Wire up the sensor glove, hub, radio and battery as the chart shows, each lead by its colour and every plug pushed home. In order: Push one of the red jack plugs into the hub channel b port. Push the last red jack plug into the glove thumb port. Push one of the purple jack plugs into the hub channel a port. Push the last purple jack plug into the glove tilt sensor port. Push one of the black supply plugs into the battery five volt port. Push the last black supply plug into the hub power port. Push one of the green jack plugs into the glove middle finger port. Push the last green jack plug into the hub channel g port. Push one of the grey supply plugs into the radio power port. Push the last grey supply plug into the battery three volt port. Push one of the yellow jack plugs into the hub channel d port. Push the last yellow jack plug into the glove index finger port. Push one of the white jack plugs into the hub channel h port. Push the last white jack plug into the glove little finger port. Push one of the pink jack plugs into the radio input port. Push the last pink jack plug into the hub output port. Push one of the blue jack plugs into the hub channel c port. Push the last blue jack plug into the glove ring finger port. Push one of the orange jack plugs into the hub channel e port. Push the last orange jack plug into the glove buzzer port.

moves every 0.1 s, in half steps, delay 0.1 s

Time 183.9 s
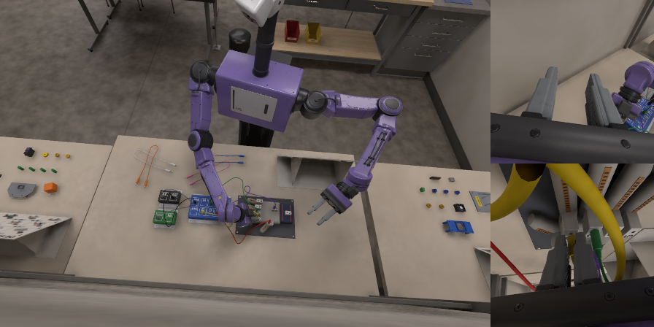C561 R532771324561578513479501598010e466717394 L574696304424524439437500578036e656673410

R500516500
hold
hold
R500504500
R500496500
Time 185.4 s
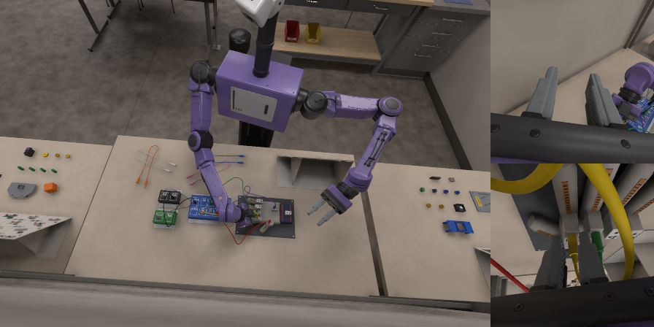C561 R532771324561578513479500598018e466717394 L574697304424524439437500578036e656673410

R488484499
R476464495
R464448494499500503503e471494498
R454430490492498510503
R449418490482494519508
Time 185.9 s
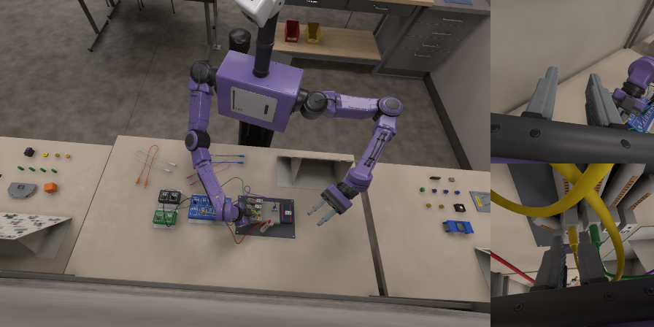C561 R527764323560579512479501598021e460716394 L574697304424524439437500578036e656673410

R452402491470484522500
R455392498464472523507
R453390508459460521500
R448398521457450517500
R430422538456440515500
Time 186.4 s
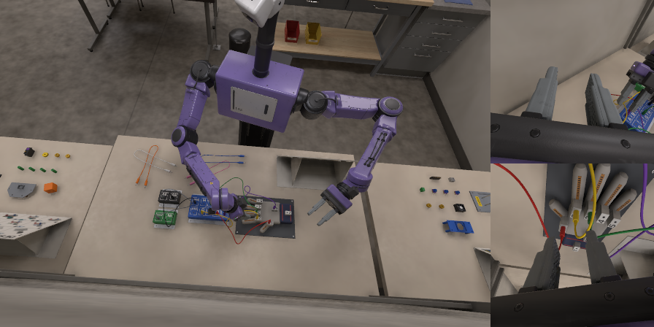C561 R515739323544590498456524587033e445707393 L574697304424524439437500578036e656673410

R411448556458434514500
R393474568462432513500
R381490578465432509503
R375500583468430508500e389500594
R374502585469430505500
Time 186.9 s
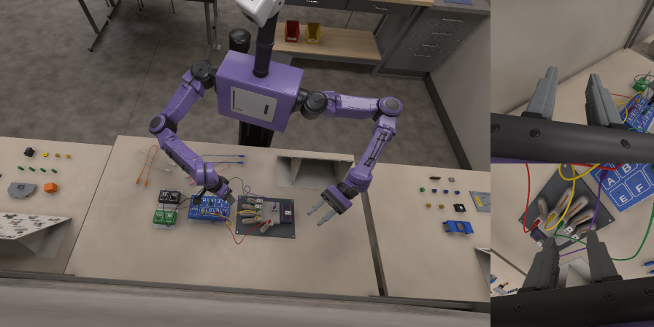C561 R491732338539592490418539542036e419704407 L574697304424524439437500578036e656673410

R377502586473430503500
R377500586474432501500
R378500586474434496500
R378500586473434494500
R378500586473436493500
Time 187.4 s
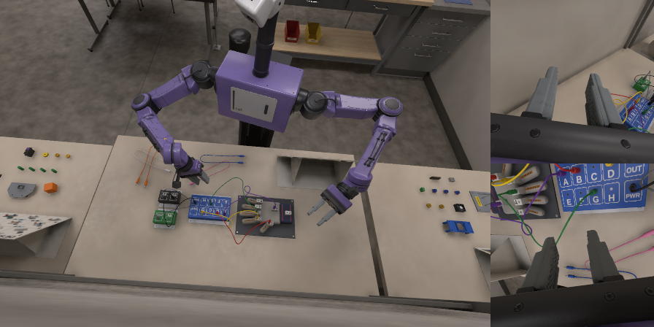C561 R466732356543590491410542492036e400699435 L574697304424524439437500578036e656673410

R378500584472438491500
R381506582471442489500
R386516578470446487500
R396538571467450486500
R405560563466452487500
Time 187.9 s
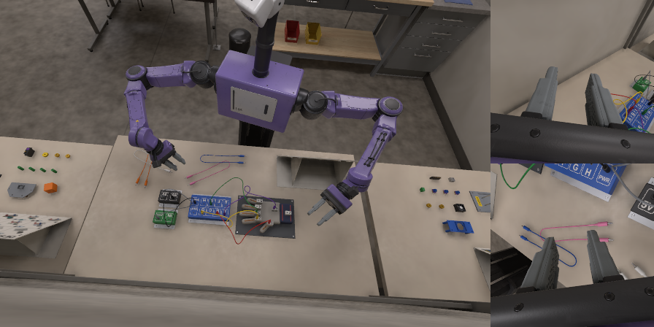C561 R439734374553584492428540443036e395687463 L574697304424524439437500578036e656673410

R419586554464456488500
R427604548460460489500
R436620542458466490500
R442624537455470494500
R451618529456476496500
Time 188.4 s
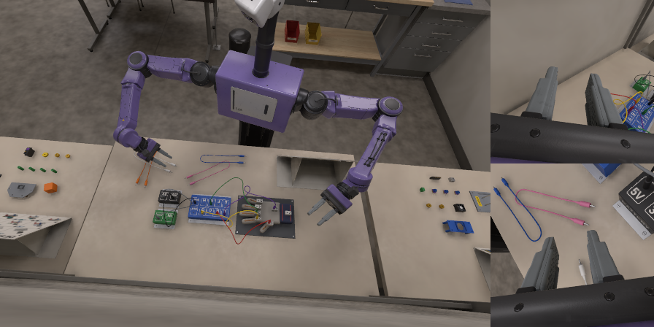C561 R422755386565575487455523414036e396684471 L574697304424524439437500578036e656673410

R462604522460482498500
R473578514471488500500
R484552509481490502500
R493524503490494502500
R499510503
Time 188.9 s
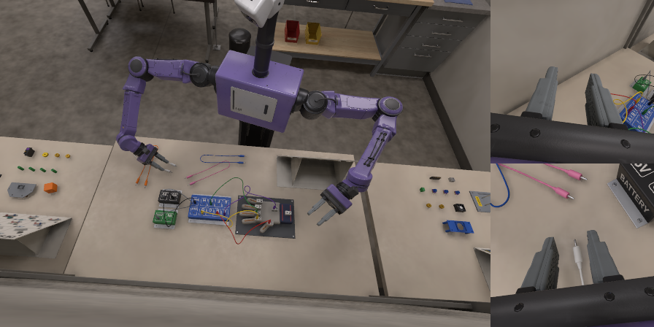C561 R414775390568570477467501406036e396689469 L574697304424524439437500578036e656673410

hold
hold
hold
R500526500498498501487
R500552500
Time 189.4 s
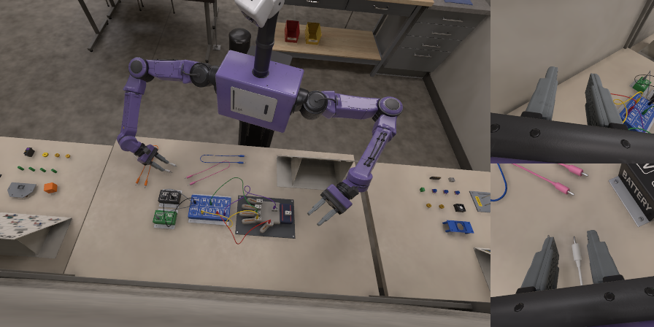C561 R415778390568570477468500405023e396689469 L574697304424524439437500578036e656673410

R501564502
R500554500500498500500
R500534500
R500514500
hold
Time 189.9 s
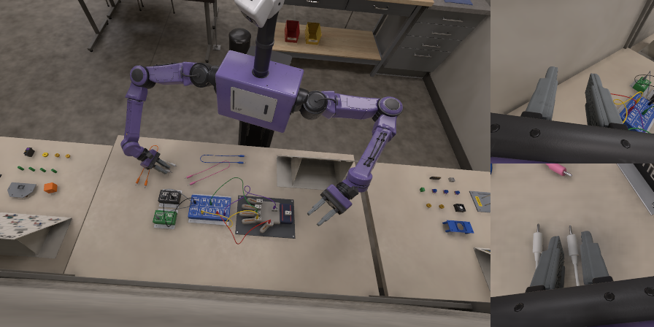C561 R414787390568569478469500405023e396695464 L574697304424524439437500578036e656673410

hold
R500500500500500500476
hold
hold
R500500500
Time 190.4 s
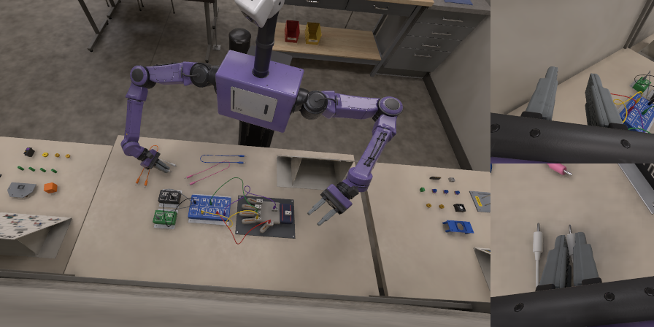C561 R414787390568569478469500405010e396695464 L574697304424524439437500578036e656673410

hold
hold
R500490500
R500478500
R497450503499500503500
R494424507499502498500
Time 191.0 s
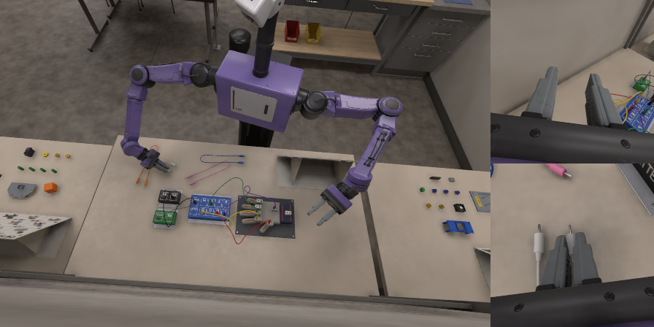C561 R414784390568570478469500405010e396693466 L574697304424524439437500578036e656673410

R492390512496506482500
R490366518496510462500
R483348521493512450500
R480340524492512449500
R477336528493510450500e511448534 Le500502500
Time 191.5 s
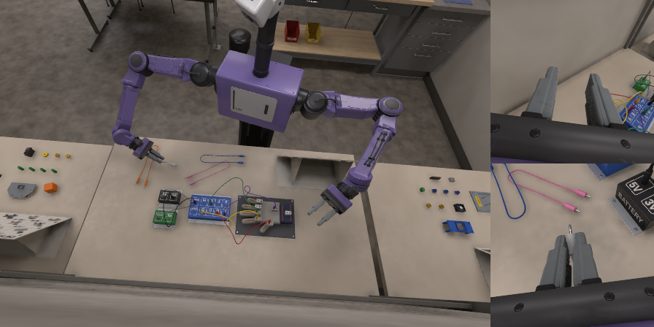C561 R411753395581551470462505408010e397681476 L574697304424524439437500578036e656673410

R477334528494510452500e512448532
R472332521495508454500e512456526 Le501496502
R466326513494506457500e513466525
R458322504493504459500e509476516
R452324500493504461500
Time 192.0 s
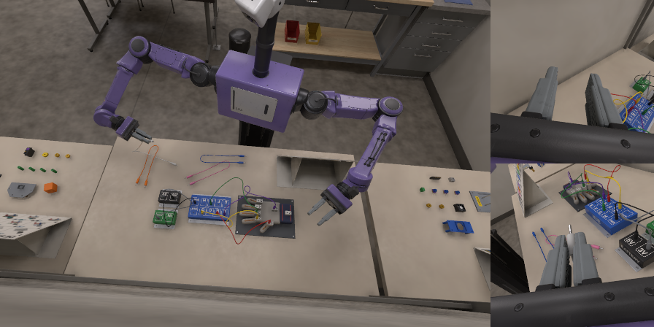C561 R406718399590523463459514410010e400671482 L574697304424524439437500578036e656673410

R444322492493502466500
R439322490494502468500
R440326494494500472500
R446334502495500474500
R456338509495498478500
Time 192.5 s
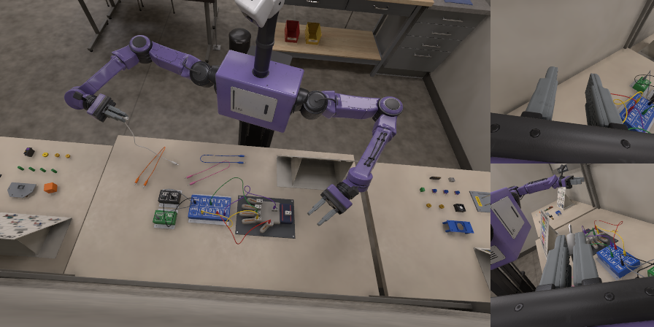C561 R393679398592500461462520410010e399674480 L574697304424524439437500578036e656673410

R465342514494498481500
R478348514492496486500
R493360514491496489500
R511384510490494493500
R529412507491494495500
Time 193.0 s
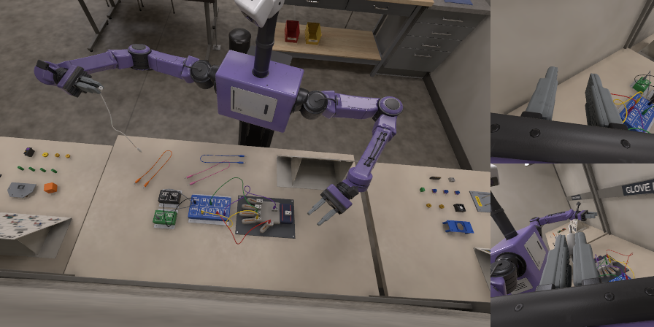C561 R387645401593488464467519408010e396677473 L574697304424524439437500578036e656673410

R552442503491492500500
R568466500490492502500e504496523
R585486499490492507500e508500532 Le502502499
R595496497489492509500
R606500496488492512500
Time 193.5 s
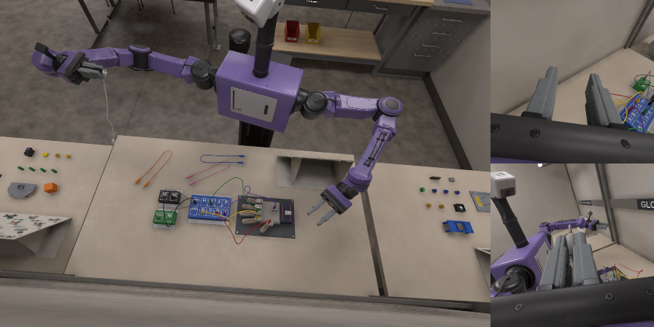C561 R402634401595487471472512405010e398677477 L574697304424524439437500578036e656673410

R613504497490492516500
R618510499489490518500
R617520502488490521500
R606542502486490522500
R592566504487492524500
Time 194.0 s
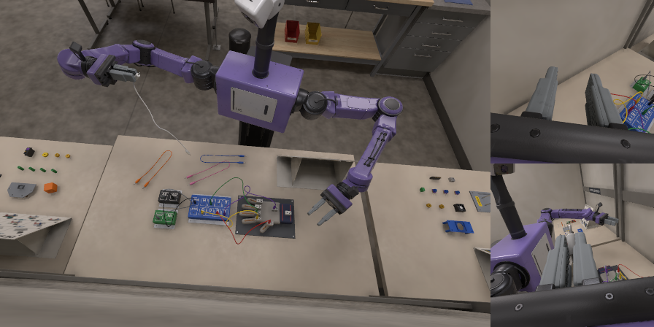C561 R428637401598498479479499402010e400676483 L574697304424524439437500578036e656673410

R575594501485492529500
R560618497482492532500
R549632487478492539500
R539634476472492545500
R532622459467492552500
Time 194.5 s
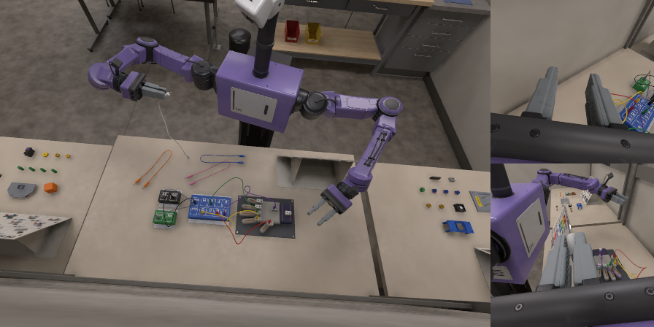C561 R444661400597519484487481403010e402677487 L574697304424524439437500578036e656673410

R528610446460494558500
R529608434458494558500
R533614428457492559500
R536620424458490558500
R537620422459490560500
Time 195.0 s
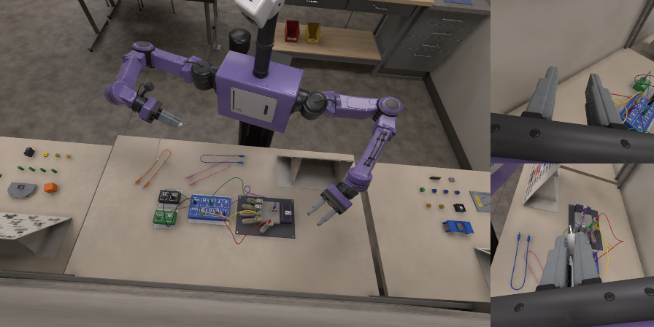C561 R452690385580556478513448416010e398678478 L574697304424524439437500578036e656673410

R537620422459488560500
R538616424462488561500
R539612425464488562500
R537606426466488561500
R536600424469486562500e499530395
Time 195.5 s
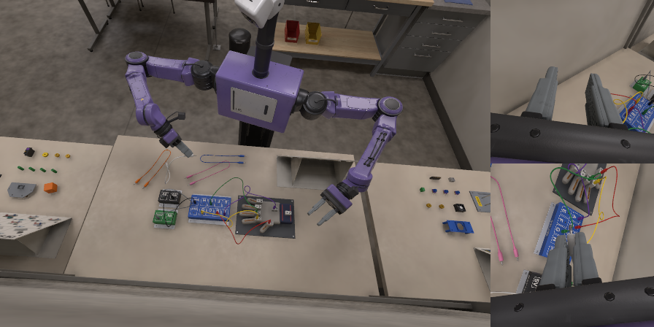C561 R460715369553578466545440434010e395682460 L574697304425524439437500578036e656673410

R535596427472486563500
R533592428474486564500
R530590431474488564500
R525586434477490565500
R521586440480492564500e549522379
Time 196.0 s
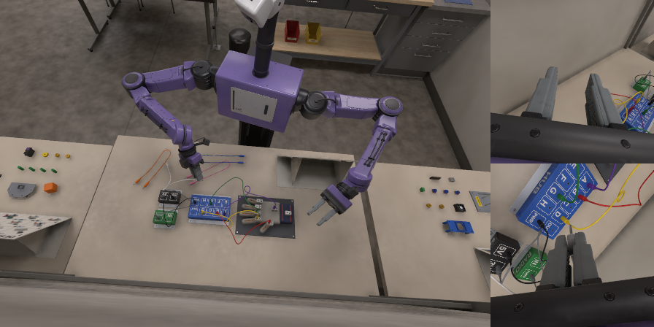C561 R467737352516587453578460453010e399688433 L574697304425524439437500578036e656673410

R514588452483498560500e553528393
R507592466486504552500
R499592483487512543500
R494588492487518534500
R491580500487520530500
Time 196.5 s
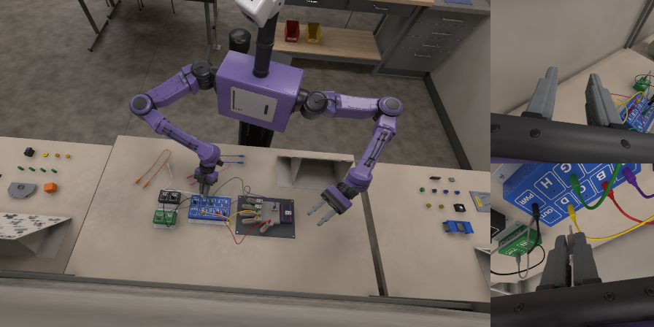C561 R470757344480580443589490455010e410694413 L574697304425524439437500578036e656673410

R491570500488520527500
R494552501491516519500e540528467
R496536502e522524486
R499518503e506516499
R496508502e502502499
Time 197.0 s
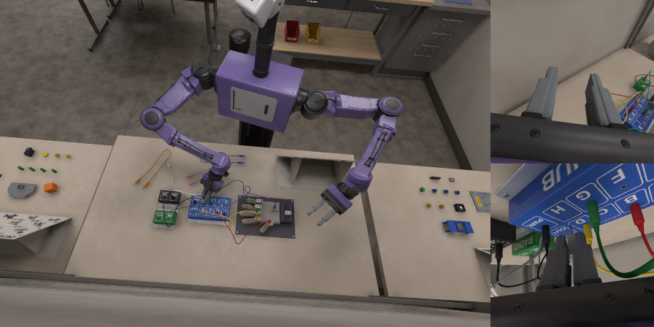C561 R469770343462571441584500445010e418699406 L574697304424524439437500578036e656673410

R498502501
hold
hold
hold
hold
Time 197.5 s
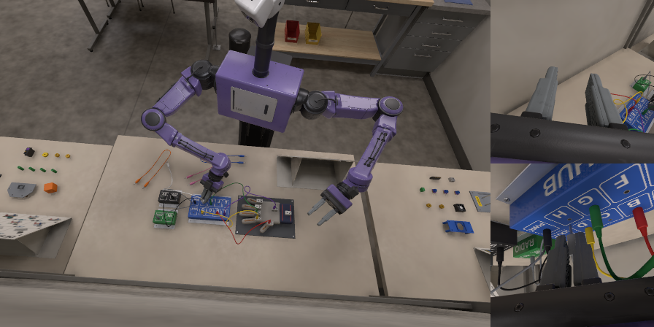C561 R468771343462571441584500445010e418699406 L574697304424524439437500578036e656673410

R500490500
R498476501
R494452505
R483432512500502500500
R469408523499514494500e462454528
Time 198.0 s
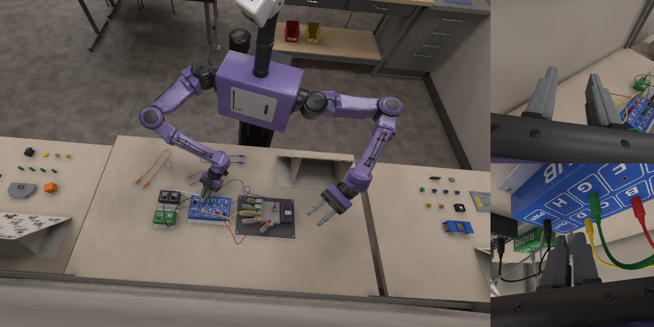C561 R467762345462572442583500445010e416694407 L574697304424524439437500578036e656673410

R449394534498526490500e456448539
R435384545497534488500e450444554
R426382549497536488500e446442566
R426380549497534488500
R428380546496532491500
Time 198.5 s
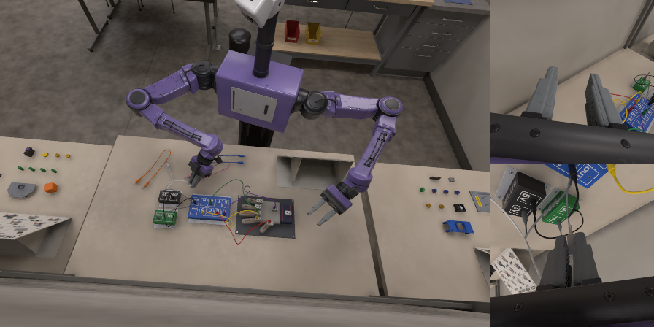C561 R452735355456574450567490426010e404682420 L574697304424524439437500578036e656673410

R436380538495530494500
R441380529496528495500
R444380521496526495500e486456548
R446378516495524498500e487458545
R450376511495522498500e497458532
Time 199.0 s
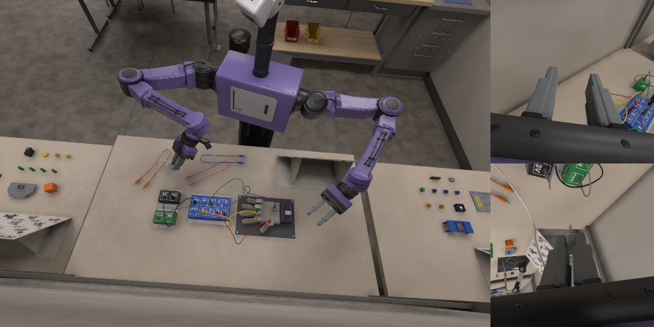C561 R439708361449574456551484415010e399671434 L574697304424524439437500578036e656673410

R454374505494520501500
R460370503494516501500
R464364503495514502500
R472358497494512505500
R482354484494510507500
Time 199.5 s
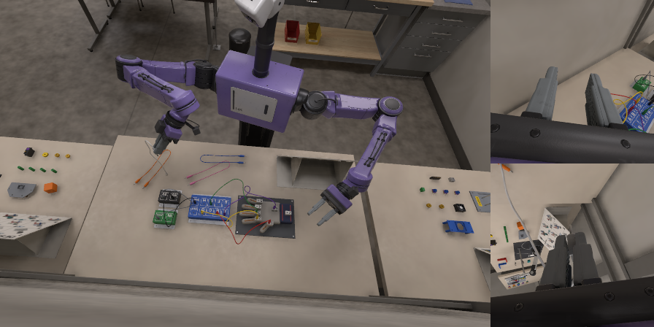C561 R430677361444572459541481411010e400658439 L574697304424524439437500578036e656673410

R490354463493506508500e536428477
R493360446493504510500e543432465
R496380432493500510500
R493404422494498511500
R494434413494496511500
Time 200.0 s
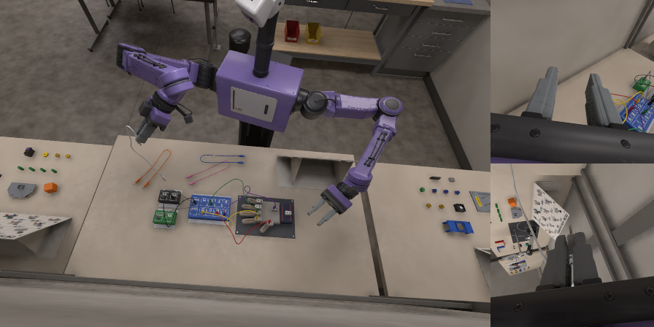C561 R429651349439567458540480411010e410643431 L574697304424524439437500578036e656673410

R492458405493496514500
R491480392494494516500
R491492379494492516500e538518424
R494498366494488516500
R504502362496486515500
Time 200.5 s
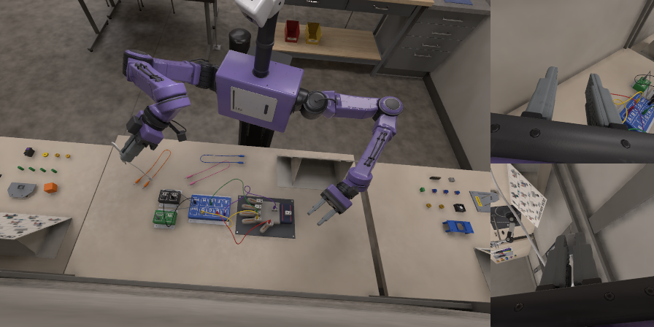C561 R427644321434558452547482414010e420643415 L574697304425524439437500578036e656673410

R517502367497486517500
R532498376497484517500
R547498385495482518500
R553498393497482517500
R544500403497482517500
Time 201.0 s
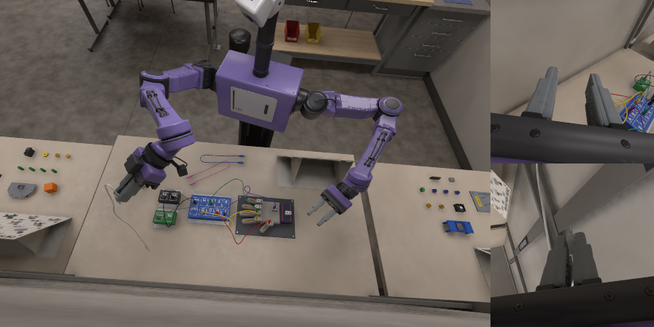C561 R434644297433550445557487419010e439647398 L574697304425524439437500578036e656673410

R531500413498480516500
R521508429498480516500
R518518443500480515500
R520544458502478514500e497536484
R525568467502478514500
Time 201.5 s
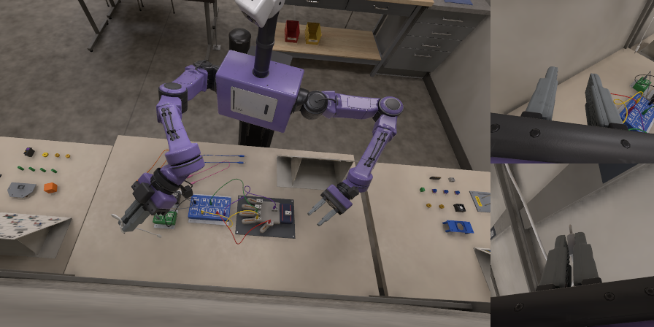C561 R441646281437542435570495428010e450652392 L574697304424524439437500578036e656673410

R523600474503478512500
R519622483503480512500
R510638498504480509500e427566509
R503642516506480508500
R500638539508480507500
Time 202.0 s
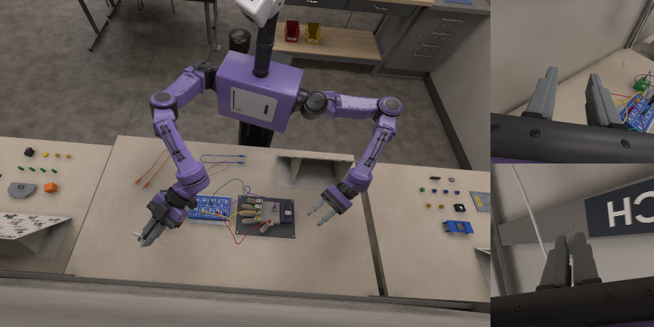C561 R444676279445538426581504442010e436665392 L574697303424524439437500578036e656673410

R502632563510482507500
R512626589509482505500e414540552
R525618609510484502500e422536555
R540614622512484501500e433532555
R548612625512486501500e447526548
